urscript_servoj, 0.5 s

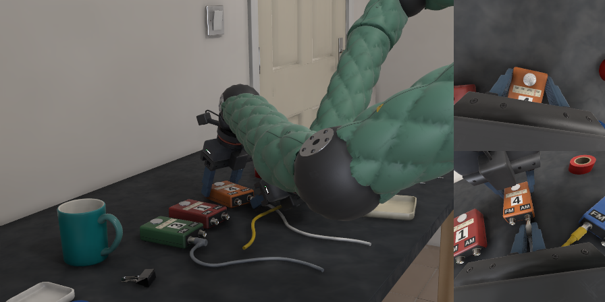R joints 86 23 -126 102 -155 86 132, 816 -112 16, 74 -39 -55, -46 -89 0, 11. L joints 57 7 -66 70 -139 73 29, 928 -151 25, 35 -18 -92, -46 -89 0, 64. Torso joints 768. Camera 355 979 416, 43 -87 -24, -90 -43 -4
servoj([1.4978, 0.3967, -2.2068, 1.7736, -2.7089, 1.5090, 2.2981]) # right
rq_move(229) # right
servoj([0.9895, 0.1267, -1.1606, 1.2270, -2.4239, 1.2771, 0.5002]) # left
rq_move(106) # left
set_torso([0.768])

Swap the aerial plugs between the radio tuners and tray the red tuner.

servoj([1.4982, 0.3991, -2.2047, 1.7637, -2.7083, 1.4992, 2.2906]) # right
rq_move(255) # right
servoj([0.9894, 0.1257, -1.1597, 1.2243, -2.4196, 1.2789, 0.4984]) # left
rq_move(129) # left
